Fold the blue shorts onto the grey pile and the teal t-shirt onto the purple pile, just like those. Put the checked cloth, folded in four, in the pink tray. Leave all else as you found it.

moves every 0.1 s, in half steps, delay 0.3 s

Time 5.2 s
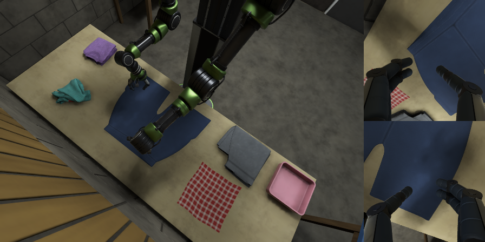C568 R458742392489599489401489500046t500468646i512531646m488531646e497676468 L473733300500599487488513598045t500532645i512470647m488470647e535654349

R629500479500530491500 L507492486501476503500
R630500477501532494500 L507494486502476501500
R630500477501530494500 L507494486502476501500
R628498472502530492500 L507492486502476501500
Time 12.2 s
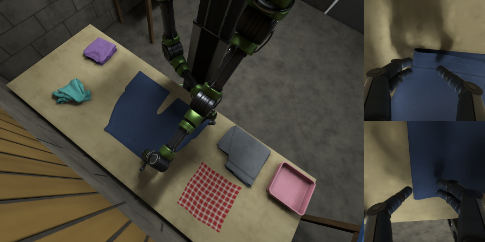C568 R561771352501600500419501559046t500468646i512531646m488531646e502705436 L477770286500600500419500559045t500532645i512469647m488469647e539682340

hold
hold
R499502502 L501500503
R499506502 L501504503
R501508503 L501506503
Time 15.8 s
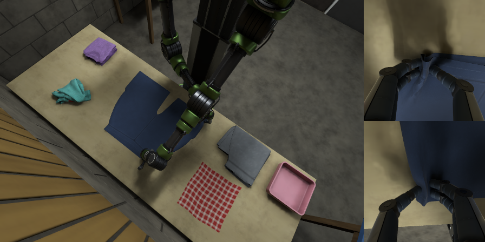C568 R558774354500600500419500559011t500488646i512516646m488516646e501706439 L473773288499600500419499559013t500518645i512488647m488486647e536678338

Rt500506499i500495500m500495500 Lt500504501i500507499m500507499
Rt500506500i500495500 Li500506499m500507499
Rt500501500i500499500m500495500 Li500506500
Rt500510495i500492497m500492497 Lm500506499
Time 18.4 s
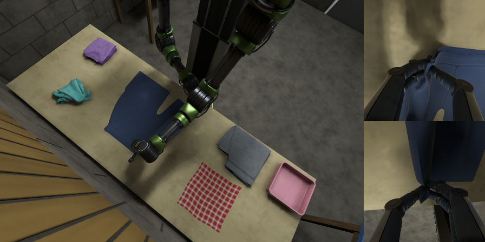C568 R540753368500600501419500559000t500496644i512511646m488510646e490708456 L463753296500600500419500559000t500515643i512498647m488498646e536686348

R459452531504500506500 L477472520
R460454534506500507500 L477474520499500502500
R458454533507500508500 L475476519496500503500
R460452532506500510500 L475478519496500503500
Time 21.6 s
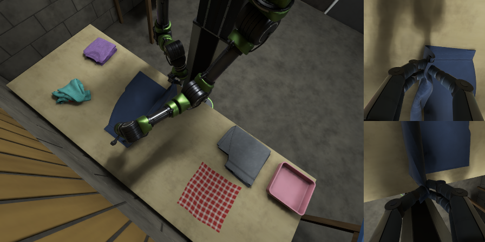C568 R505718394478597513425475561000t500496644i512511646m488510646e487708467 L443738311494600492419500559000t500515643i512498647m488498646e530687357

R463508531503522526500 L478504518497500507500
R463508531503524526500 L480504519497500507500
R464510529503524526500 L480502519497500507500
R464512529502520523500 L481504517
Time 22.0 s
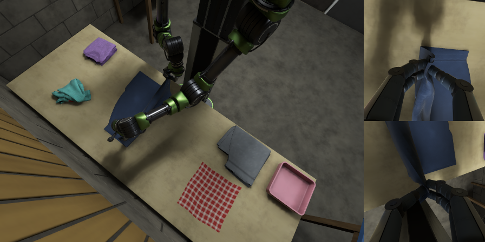C568 R497718399468593519436464568000t500497644i512511646m488510646e486707471 L438739314491599490419498559000t500515643i512498647m488498646e529687359

R462518529503508512500 L479506517496500505500
R461524530504496502500 L478510518
R459530531504484491500 L478514518495500502500
R460536532503478484500 L478516518
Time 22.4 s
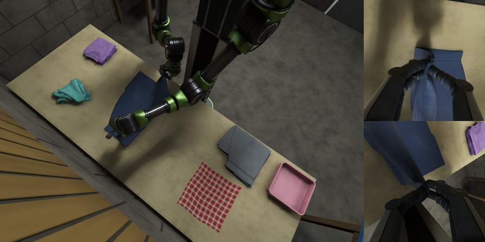C568 R490720405459588525450455574000t500497644i512511646m488510646e484706476 L434740317488599488419497559000t500515643i512498647m488498646e529687360

R460538532502474481500 L478516518496500500500
R460538532502474481500 L480516519496500500500
R461538530502472481500 L480516519496500500500
R461538530502474481500 L481518517496500500500
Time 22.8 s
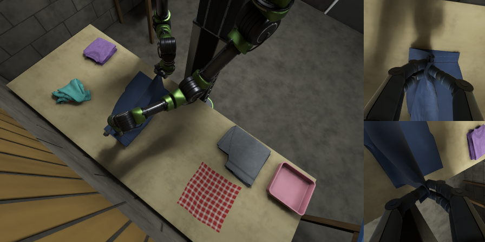C568 R482726410463590522438458567000t500497644i512511646m488510646e487703488 L430743320487598486419498559000t500515643i512498647m488498646e526686362

R461544530501484483500 L478522518494500504500
R460548532502494486500 L478526518495500506500
R458552533501500487500 L478530518495500511500
R458554533502502490500 L478530518495500511500
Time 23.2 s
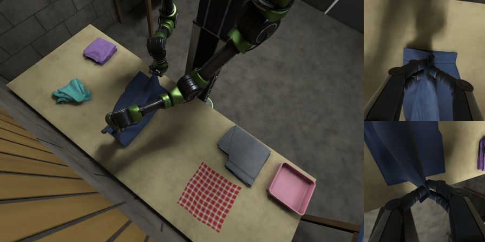C568 R475733415471594519425465556000t500497644i512511646m488510646e499700495 L426746324487598483419500559000t500515643i512498647m488498646e524685363

R458554533502502490500 L480530519495500511500
R459552531502504490500 L481528517495500511500
R466544526501502489500 L483524516496500509500
R473534520502502492500 L487518514497500507500
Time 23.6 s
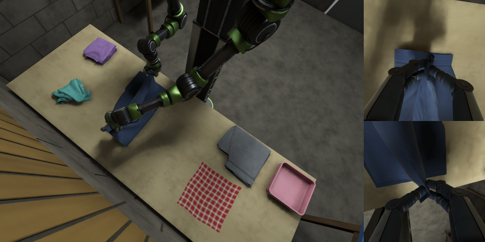C568 R467743421478596520423471556000t500497644i512511646m488510646e511699492 L422752327482596480419497559000t500515643i512498647m488498646e523685365

R488520512 L492510507
R495508506
L502498501
hold
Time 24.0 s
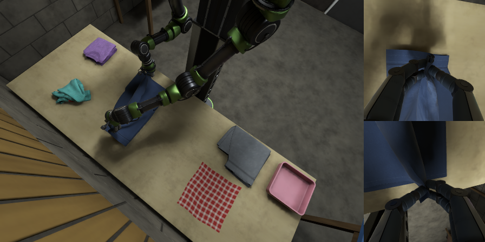C568 R462750425484597521422475557000t500497644i512511646m488510646e516700486 L419756329478595478419495559000t500515643i512498647m488498646e522685366

hold
hold
hold
R503498499 L503498499
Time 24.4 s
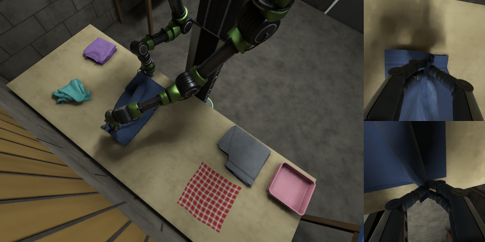C568 R462750425484596521422474557000t500497644i512511646m488510646e516700486 L419756329477595478419494559000t500515643i512498647m488498646e522685366

hold
R504498500
L503498499
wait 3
R504498500 L503498499 B500499500
R506498496 L506498496 B500498500
R509498495 L509498495 B500496500
R511500494 L511498494 B500494500
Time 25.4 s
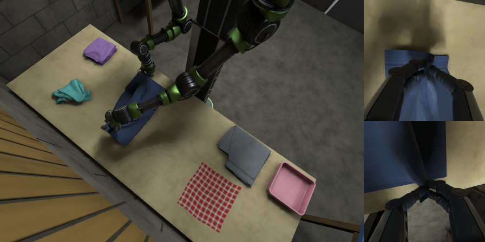C568 R462750425484596521422474557000t500497644i512511646m488510646e516700486 L419756329477595478419494559000t500515643i512498647m488498646e522685366

R514500493 L514498493 B500493500
R516500490 L518498491 B500492500
R519498487 L521498488 B500491500
R522498486 L522498486 B500489500
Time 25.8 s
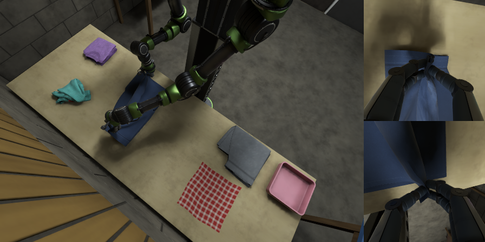C568 R462750425484596521422474557000t500497644i512511646m488510646e513700489 L418756329477595478419494559000t500515643i512498647m488498646e522686367

R525498485 L523498484 B500488500
R526500483 L526498483 B500487500
R528500482 L528498482 B500487500
R529500481 L529498481 B500486501
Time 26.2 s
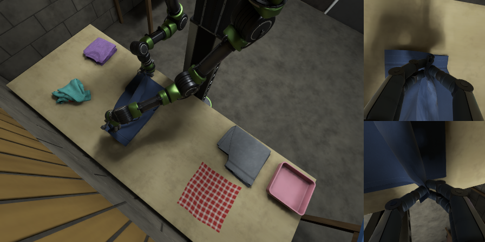C568 R462750425483596521422474557000t500497644i512511646m488510646e506700494 L418756329477595478419494559000t500515643i512498647m488498646e521688370

R532498480 L533498478 B500485501
R533498478 L533498478 B500484500
R534498479 L533498478 B500483500
R534498479 L533498478 B500483500
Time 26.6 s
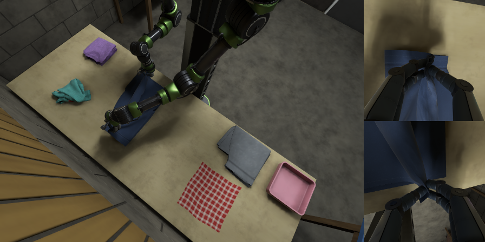C568 R462750425483596521422474557000t500497644i512511646m488510646e497700499 L419756329477595478419494559000t500515643i512498647m488498646e520690373

R535500477 L535500477 B500483500
R535500477 L535498477 B500483500
R536500475 L536498475 B500483500
R535498477 L535498477 B500483500
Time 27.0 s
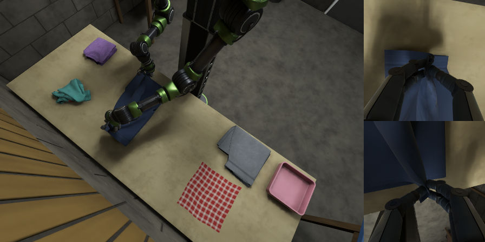C568 R462750425483596521422474557000t500497644i512511646m488510646e485701504 L418756329477595478419494559000t500515643i512498647m488498646e518693376

R535498477 L535500477 B500483500
R534498479 L533498476 B500484500
R534500480 L533498478 B500484500
R532498480 L533498478 B500485500
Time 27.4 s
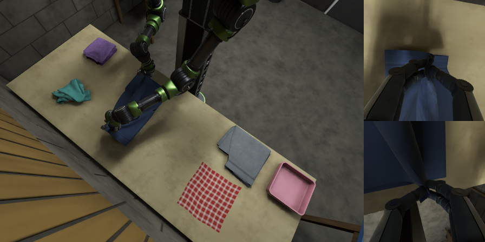C568 R462750425483596521422474557000t500497644i512511646m488510646e474702507 L419756329477595478419494559000t500515643i512498647m488498646e516694380

R532498480 L532498480 B500485501
R529498481 L529498481 B500486500
R528500482 L528498482 B500487500
R526500483 L525498485 B500489500
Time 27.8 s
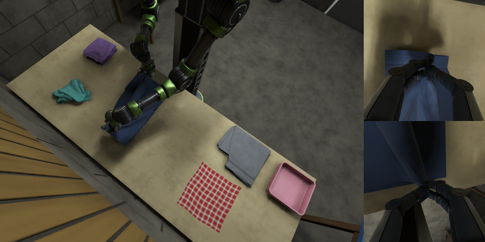C568 R462750425483596521422474557000t500497644i512511646m488510646e465703508 L419756329477595478419494559000t500515643i512498647m488498646e514696383

R525500485 L523498484 B500489500
R521498488 L522500486 B500490500
R519498489 L519498489 B500492500
R515498492 L515498492 B500493500
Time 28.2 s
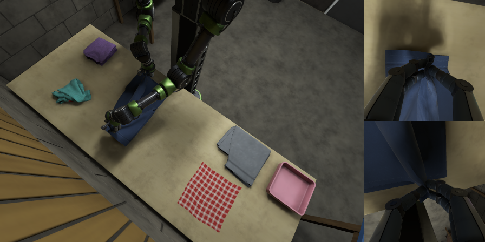C568 R462750424483596521422474557000t500497644i512511646m488510646e458704508 L419756329477595478419494559000t500515643i512498647m488498646e512696386

R515500492 L513498491 B500494500
R511500494 L510498494 B500496500
L506498496 B500498500
L505498498
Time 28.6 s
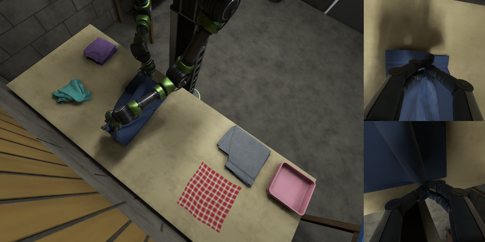C568 R462750424484596521422474557000t500497644i512511646m488510646e454705508 L419756329477595478419494559000t500515643i512498647m488498646e511697387

hold
hold
hold
hold
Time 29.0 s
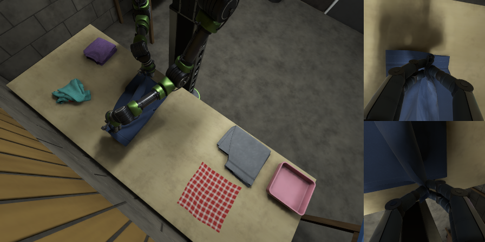C568 R463750424484596521422474557000t500497644i512511646m488510646e454705508 L419756328477595478419494559000t500515643i512498647m488498646e511697388

R495506506496500498500 L496502505501500498500
R490512511493500497500 L492506507500500496500
R480522519490500493500 L485512513500500491500
R476528524486500491500 L482516516501500489500
R469532528484500488500 L478520518501502487500
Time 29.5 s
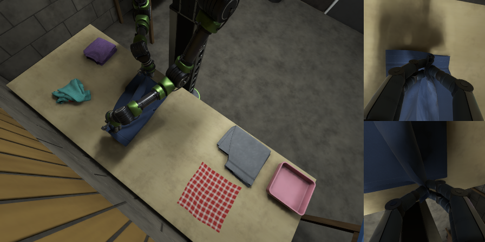C568 R462751425485597519421476557000t500497644i512511646m488510646e454704510 L419756329478595478419495559000t500515643i512498647m488498646e510697387

R468534529483500490500 L476520518500502487500
R469534528483500490500 L475522519500502487500
R469536528483500490500 L476520518499500488500i500518489
R473538525484500486500 L480524515499500488500
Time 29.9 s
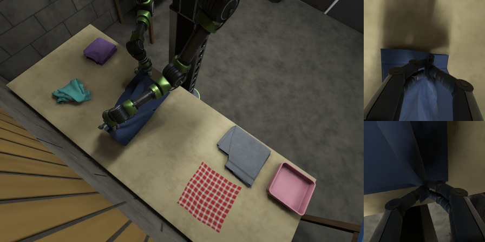C568 R457757429491599511420486559000t500497644i512510646m488510646e460701519 L415760331486597479419501559000t500515643i512498647m488498646e505694386

R476542524487500485500 L485528513499500488500
R477542520487500485500 L486532511499500488500
R477542520487500485500 L489534510496500489500
R481536517491500487500 L489528508497500492500
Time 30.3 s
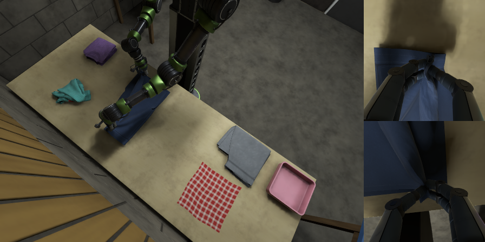C568 R452764433499600501420499559000t500497644i512510646m488510646e472698522 L411765334493597478420508559000t500515643i512498647m488498646e498689385

R487528514494500490500 L492520507498500495500
R494516508495500496500 L496510503
L499504502498500499500
hold
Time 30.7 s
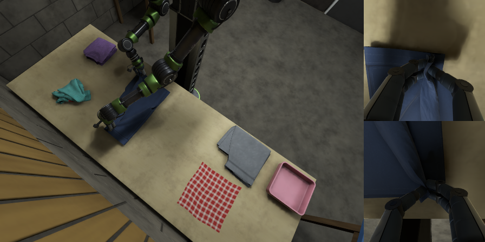C568 R448770436508600495420509559000t500497644i512510646m488510646e481698517 L409770335499597477420513559000t500515643i512498647m488498646e492685383

R501500503
hold
Ri500482492m500483492 Lt500481491i500518490m500516491
Rt500511493i500491495m500491495 Lt500489495i500508494m500506495
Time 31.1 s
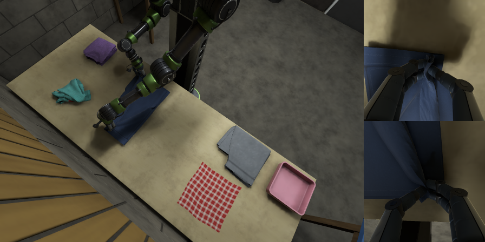C568 R448771436508599493420511559000t500497644i512510646m488510646e482698516 L409771336499597476420514559000t500515643i512498647m488498646e491684383

R501498503502500501500t500489499i500507499m500507499 L502498501502500501500t500504500i500488499m500487500
Rt500475501i500518500m500518500 Lt500515502i500476500m500474501
Rt500472502i500520501m500520501 L502496501t500518503i500478500m500474501
R500496500501500503500i500515501 L501496503501500503500t500516503i500480501m500481501
Rt500492500i500506500m500506500 Lt500506501i500490500m500492500
R502496501501500503500m500502500 L502496501t500501500
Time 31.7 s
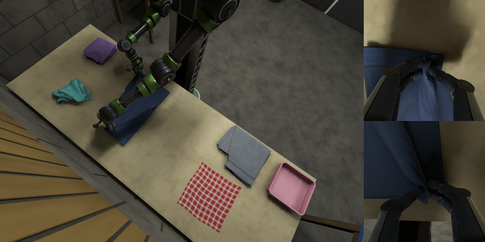C568 R448771436508600494420510559022t500482645i512520646m488520646e482698516 L409771336499597477420513559023t500523644i512483646m488482646e491684383

L502496501502500501500i500499500
R502498501501500503500 L502496501t500499500
R500498500 L502496501501500503500
L502496501501500503500
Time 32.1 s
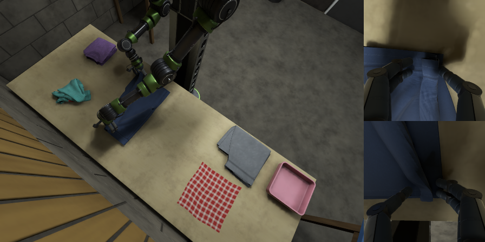C568 R448771436507600495420508559044t500469645i512530646m488530646e481698517 L409770336498597477420512559045t500532646i512470646m488470646e492684383

R499496502502500501500 L501496503501500503500
hold
R501496503501500503500 L501498503501500503500
R502498501501500503500 L502496501
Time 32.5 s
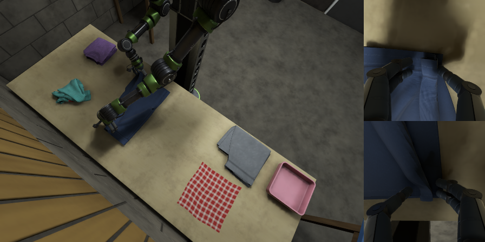C568 R447771436506600495420507559044t500469645i512530646m488530646e481698517 L409770336497598478420511559044t500531646i512470647m488470646e492685383

R502498501 L502496501
R502498501
L502498501502500501500
hold
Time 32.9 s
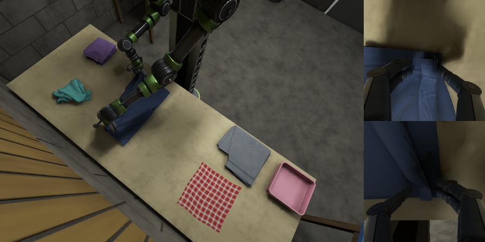C568 R447770437505600496420506559044t500469645i512530646m488530646e481698517 L409770336496598479420510559044t500531646i512470647m488470646e493685383

hold
hold
R496504503503500504500 L498502504502500505500
R491506505506500507500 L492504507506500510500
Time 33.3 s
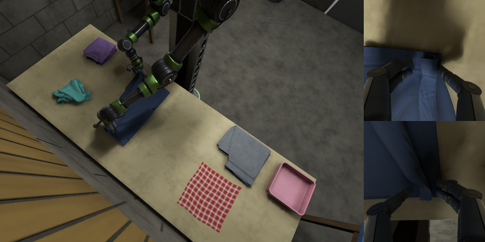C568 R447770437505600496420506559044t500469645i512530646m488530646e481698517 L409770336496598480420509559044t500531646i512470647m488470646e493685383

R484508510507500508500 L487506514507500512500
R478508514508500506500 L479504517507500514500
R474506519509500504500 L476504522504500511500
R470502521508500502500 L474502523502500510500
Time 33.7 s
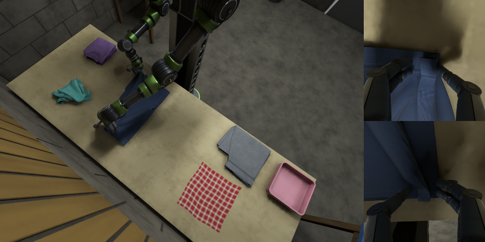C568 R446771437502600499419502559044t500469645i512530646m488530646e480698517 L407771337491598482420504559044t500531646i512470647m488470646e493685382

R470500521508500502500 L473500525501500507500
R468498520508500502500 L472498522498500508500
R468498520508500502500 L471498524498500508500m500501500
R470498521509500500500 L471498524498500508500
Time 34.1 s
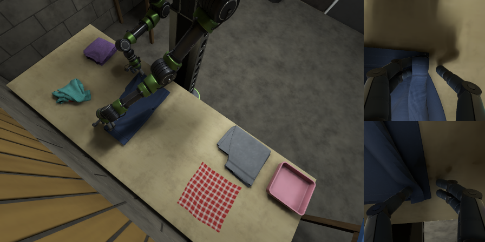C568 R440772441500600504420498559044t500468645i512530646m488530646e482699513 L402771341486598484419498559045t500531646i512470647m488469646e491684383

R470498521511500501500t500501500 L471496524499500506500
R470498521511500501500 L471496524499500506500m500502500
R471498519511502501500 L471496524499500506500
R471498519511502501500 L474496523499500506500
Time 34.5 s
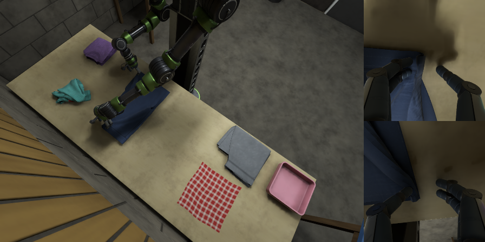C568 R435772444500600509419495559045t500468645i512530646m488530646e482701508 L397771345481597483420495559045t500531646i512470647m488469647e489683384

R475496515511500501500 L477496520499500506500m500502500
R481496513508500502500 L482496516
Lm500503500
Rt500501500 L497496505
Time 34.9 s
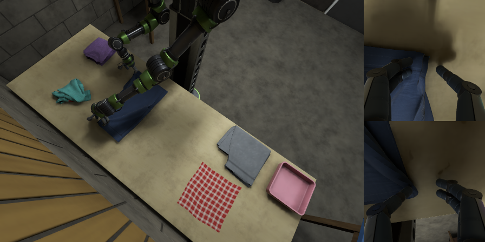C568 R429771448500599515420491559044t500468645i512530646m488530646e481702504 L392771348478596483420492559045t500531646i512470647m488469647e486681385

hold
Rt500501501
hold
hold
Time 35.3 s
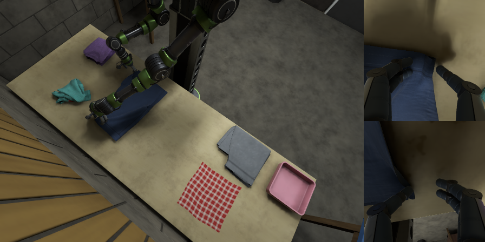C568 R428771449500599517420490559044t500469645i512530646m488530646e481702503 L390771350477596483420492559044t500531646i512470647m488471647e485680386

hold
Lm500501500
Rt500499499
Lm500500499
hold
R502492501t500499500e498494499 L502492501e500494500
R502480501e498482499 L502480501e500482500
R502466501e498468499 L502464501e500466500
R502450501e498456499 L502448501m500500501e505460503
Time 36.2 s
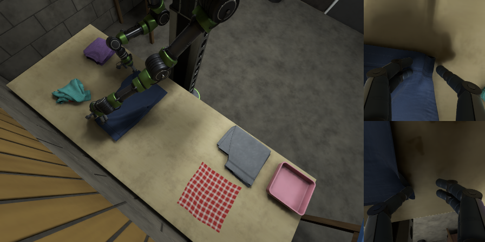C568 R428771449500599517420490559044t500469645i512530646m488530646e481702503 L390771350477596483420492559044t500531646i512470647m488470646e485680386

R502440501e498452499 L504438502e509462504
R502442501e498452499 L504440500e507458503
R502448501e498452499 L503446499e502454501
R502454501e496454498 L503452499e498450499
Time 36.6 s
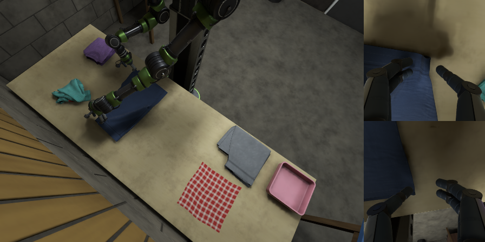C568 R428764449500599517420490559044t500469645i512530646m488530646e481696503 L390764350477596483420492559044t500531646i512470647m488470646e486675386

R502454501e496454498 L502452501e498452499
R502452501e498454499 L502450501e500452500
R502454501e498454499 L504452502e498452499
R504454502e498452499 L504454502e498450499
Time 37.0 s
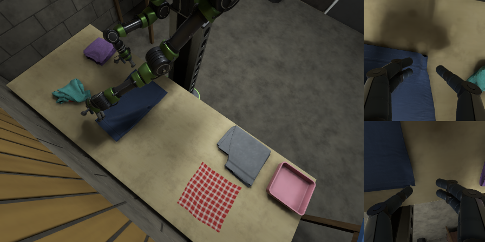C568 R428755449500599517420490559044t500469645i512530646m488530646e481687503 L390755349477596483420492559044t500531646i512470647m488470647e487667386

R504454502e498452499 L504454502e498450499
R502452501e496452498 L502452501e498450499
R502452501e496454498 L502450501e498450499
R502456501e496454498 L502454501e496448498
